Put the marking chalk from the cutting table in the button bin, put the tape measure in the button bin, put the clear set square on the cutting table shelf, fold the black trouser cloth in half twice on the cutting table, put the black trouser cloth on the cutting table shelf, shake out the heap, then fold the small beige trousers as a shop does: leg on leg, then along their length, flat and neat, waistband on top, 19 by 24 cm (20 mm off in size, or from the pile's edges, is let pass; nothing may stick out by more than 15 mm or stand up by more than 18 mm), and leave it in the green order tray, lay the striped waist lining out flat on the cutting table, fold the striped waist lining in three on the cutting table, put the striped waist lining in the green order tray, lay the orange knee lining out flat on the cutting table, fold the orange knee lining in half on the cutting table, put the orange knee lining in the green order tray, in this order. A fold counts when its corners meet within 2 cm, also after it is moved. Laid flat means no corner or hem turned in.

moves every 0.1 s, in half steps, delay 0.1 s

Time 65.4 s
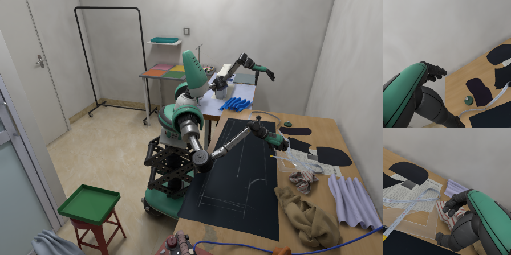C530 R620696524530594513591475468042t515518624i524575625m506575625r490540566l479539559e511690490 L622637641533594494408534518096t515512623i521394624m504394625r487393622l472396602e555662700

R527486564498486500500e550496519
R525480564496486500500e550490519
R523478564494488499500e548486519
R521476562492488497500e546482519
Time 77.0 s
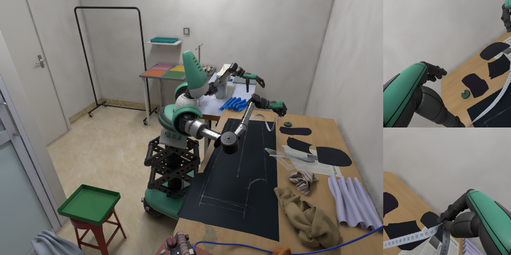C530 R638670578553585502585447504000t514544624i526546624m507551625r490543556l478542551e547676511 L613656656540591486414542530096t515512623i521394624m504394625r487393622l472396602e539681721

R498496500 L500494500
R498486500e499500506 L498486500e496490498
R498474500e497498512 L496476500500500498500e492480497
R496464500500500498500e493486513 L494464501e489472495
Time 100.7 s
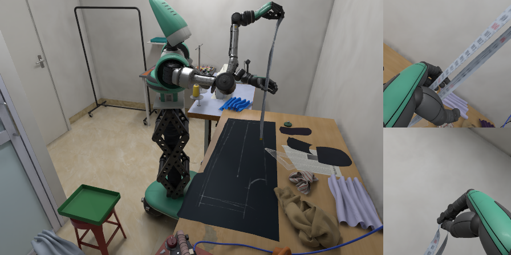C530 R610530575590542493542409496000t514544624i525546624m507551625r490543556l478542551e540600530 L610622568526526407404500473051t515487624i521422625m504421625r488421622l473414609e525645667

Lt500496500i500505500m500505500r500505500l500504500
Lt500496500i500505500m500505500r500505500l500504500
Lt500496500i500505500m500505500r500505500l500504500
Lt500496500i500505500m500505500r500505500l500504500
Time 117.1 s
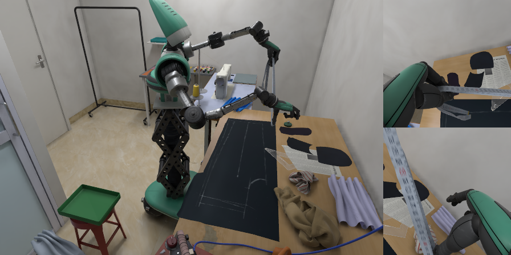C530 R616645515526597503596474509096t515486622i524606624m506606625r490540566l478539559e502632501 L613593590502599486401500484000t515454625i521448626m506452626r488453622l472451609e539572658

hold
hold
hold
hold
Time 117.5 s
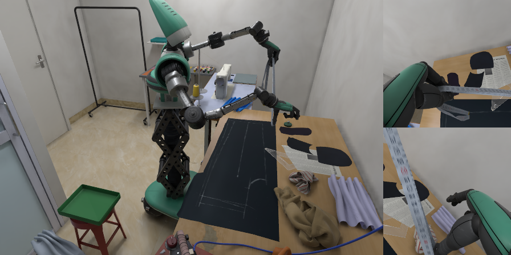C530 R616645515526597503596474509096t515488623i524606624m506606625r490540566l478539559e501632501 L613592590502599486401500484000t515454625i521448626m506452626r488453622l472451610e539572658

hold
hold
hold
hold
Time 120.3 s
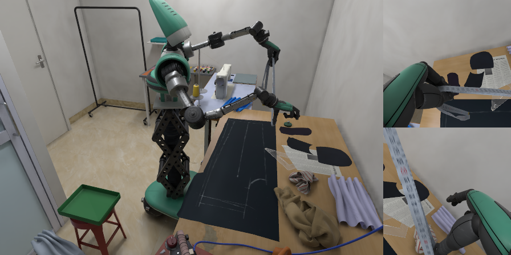C530 R616645515526597503596474509096t515488623i524606624m506606625r490540566l478539559e501632501 L613593590502599486401500484000t515454625i521448626m506452626r488453622l472451609e539572658

hold
hold
hold
hold
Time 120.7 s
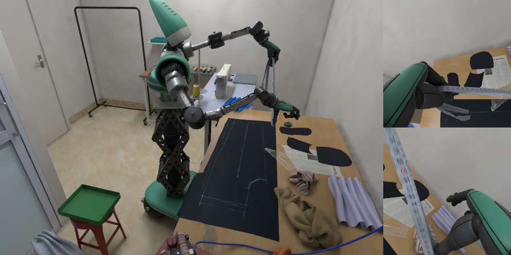C530 R616645515526597503596474509096t515488623i524606624m506606625r490540566l478539559e501632501 L613593590502599486401500484000t515454625i521448626m506452626r488453622l472451609e539572658

hold
R503496508506502501500
R504494516513504505500
R506492523521504508500
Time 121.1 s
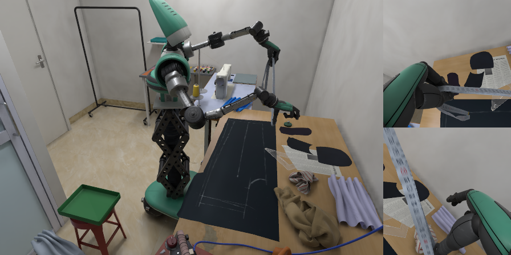C530 R616645515525597504596474508096t515488623i524606624m506606625r490540566l478539559e502633502 L613592590502599486401500484000t515454625i521448626m506452626r488453622l472451609e539572658

R509488529527506509500
R510488533531506511500
R510488533531506511500
R510488533531508511500
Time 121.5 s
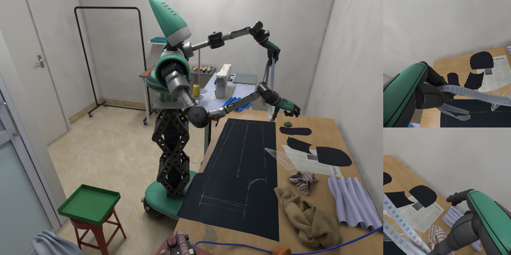C530 R618643522519596521598480500096t515488623i524606624m506606625r490540566l478539559e507633505 L613592590502599486401500484000t515454625i521448626m506452626r488453622l472451610e539572658

R510490533531508511500
R510490533531506509500
R510490533531506509500
R510488533531508511500
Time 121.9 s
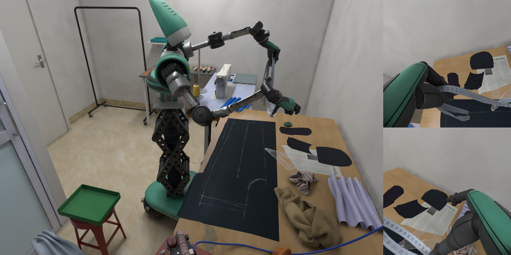C530 R620641530514590542599488491096t515488623i524606624m506606625r490540566l478539559e511634509 L613592590502599486401500484000t515454625i521448626m506452626r488453622l472451609e539572658

R507490531529508511500
R501484524527508507500
R493476511525508505500
R479466494520510502500
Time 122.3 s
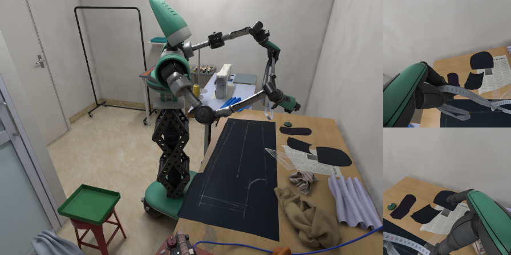C530 R621638537512579560599498484096t515488623i524606624m506606625r490540566l478539559e514635513 L614593590502599486401500484000t515454625i521448626m506452626r488453622l472451609e539572658

R468458479514510499500
R469462477510510497500
R478472482506506499500
R489486491504504500500
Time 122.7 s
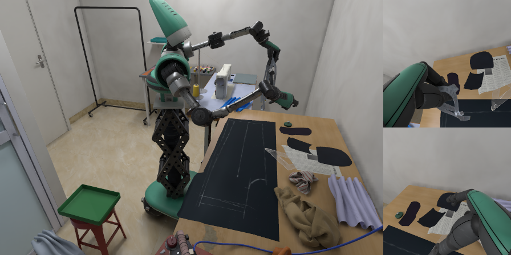C530 R617630535516572567597500477096t515488623i524606624m506606625r490540566l478539559e510637510 L614593590502599486401500484000t515454625i521448626m506452626r488453622l472451610e539572658

R496494498
hold
hold
hold
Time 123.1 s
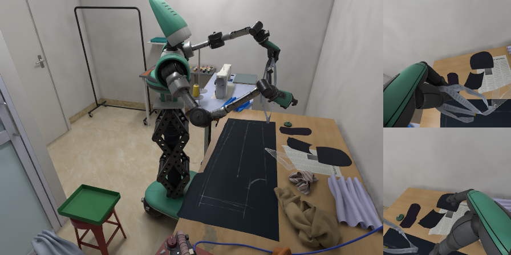C530 R615628533518570569597500475096t515488623i524606624m506606625r490540566l478539559e509637509 L614593590502599486401500484000t515454625i521448626m506452626r488453622l472451610e539572658

hold
hold
hold
hold
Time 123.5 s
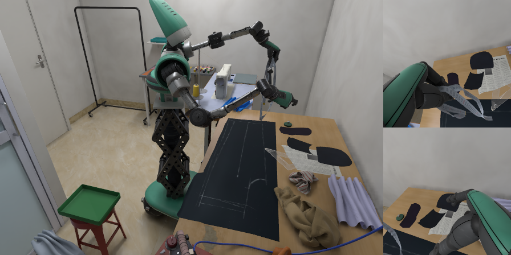C530 R615628533518571569597500475096t515488623i524606624m506606625r490540566l478539559e509637509 L613592590502599486401500484000t515454625i521448626m506452626r488453622l472451609e539572658

hold
hold
hold
hold
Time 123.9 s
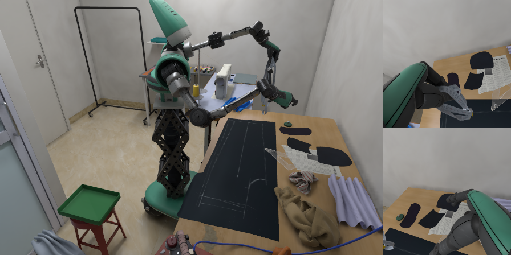C530 R615628533518571569597500475096t515488623i524606624m506606625r490540566l478539559e509637509 L613593590502599486401500484000t515454625i521448626m506452626r488453622l472451609e539572658

hold
hold
hold
hold
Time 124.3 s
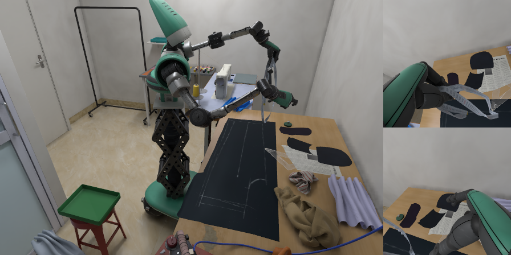C530 R615628533518571569597500475096t515488623i524606624m506606625r490540566l478539559e509637509 L613592590502599486401500484000t515454625i521448626m506452626r488453622l472451610e539572658

hold
hold
hold
hold
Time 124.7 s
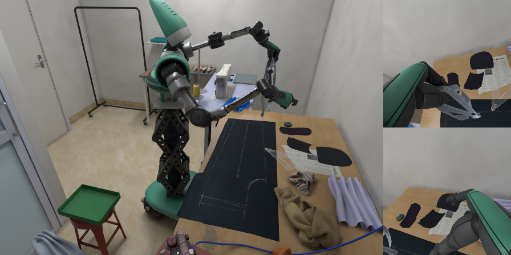C530 R615628533518571569597500475096t515488623i524606624m506606625r490540566l478539559e509637509 L613592590502599486401500484000t515454625i521448626m506452626r488453622l472451609e539572658

hold
hold
hold
hold
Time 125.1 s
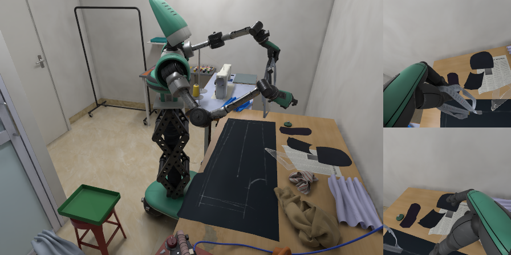C530 R615628533518571569597500475096t515488623i524606624m506606625r490540566l478539559e509637509 L613592590502599486401500484000t515454625i521448626m506452626r488453622l472451610e539572658

hold
hold
hold
hold
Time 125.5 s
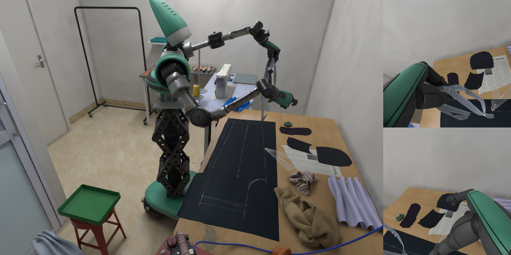C530 R615628533518571569597500475096t515488623i524606624m506606625r490540566l478539559e509637509 L613592590502599486401500484000t515454625i521448626m506452626r488453622l472451609e539572658

hold
hold
hold
hold
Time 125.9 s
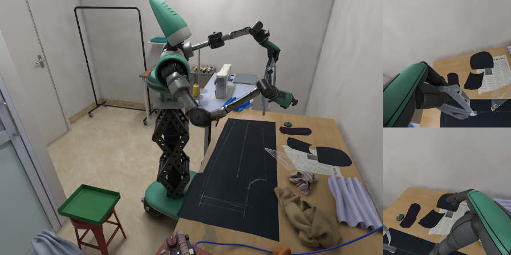C530 R615628533518571569597500475096t515488623i524606624m506606625r490540566l478539559e509637509 L613592590502599486401500484000t515454625i521448626m506452626r488453622l472451610e539572658

hold
hold
hold
hold
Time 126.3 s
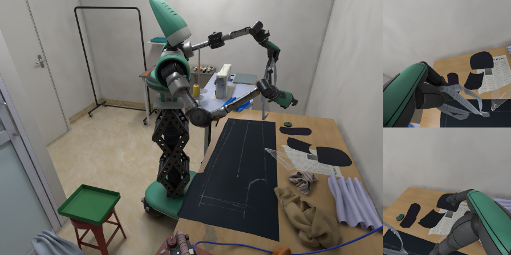C530 R615628533518571569597500475096t515488623i524606624m506606625r490540566l478539559e509637509 L613592590502599486401500484000t515454625i521448626m506452626r488453622l472451609e539572658

hold
hold
hold
hold
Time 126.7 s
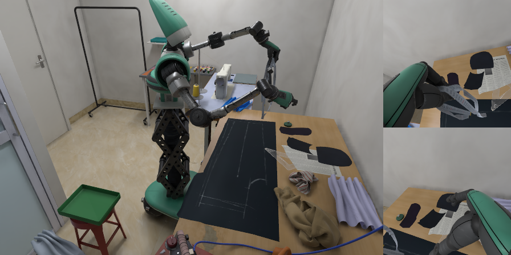C530 R615628533518571569597500475096t515488623i524606624m506606625r490540566l478539559e509637509 L613592590502599486401500484000t515454625i521448626m506452626r488453622l472451610e539572658

hold
hold
hold
hold
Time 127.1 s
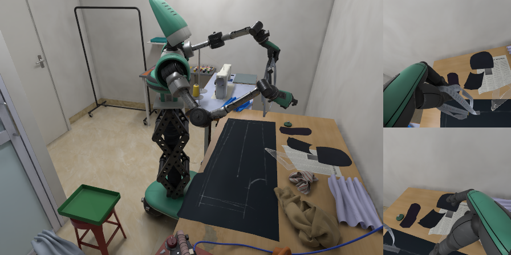C530 R615628533518571569597500475096t515488623i524606624m506606625r490540566l478539559e509637509 L613592590502599486401500484000t515454625i521448626m506452626r488453622l472451610e539572658

hold
hold
hold
hold
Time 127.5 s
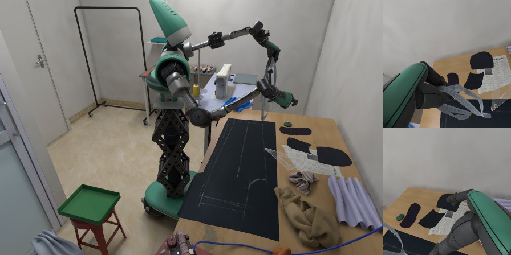C530 R615628533518571569597500475096t515488623i524606624m506606625r490540566l478539559e509637509 L613592590502599486401500484000t515454625i521448626m506452626r488453622l472451609e539572658

hold
Rt500496499i499505498m500502499r500500502
Rt500489495i499513493m499510495r499501515l501499507
Rt500482489i498518489m498514491r497527543l499509532
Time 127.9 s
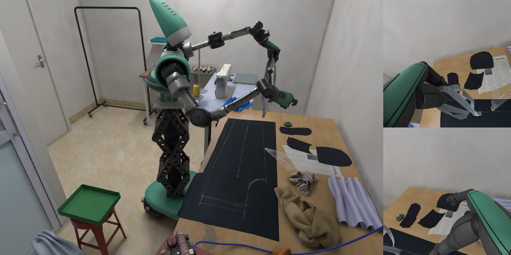C530 R615628533518571569597500475096t515488623i524606624m506606625r490540566l478539559e509637509 L613592590502599486401500484000t515454625i521448626m506452626r488453622l472451609e539572658

Rt501480486i498517487m498520485r496569544l494546545
Rt500486489i498515487r499581525l490582520
Ri499505494m499510492r500565498
Rt500497497i500504495l497541482
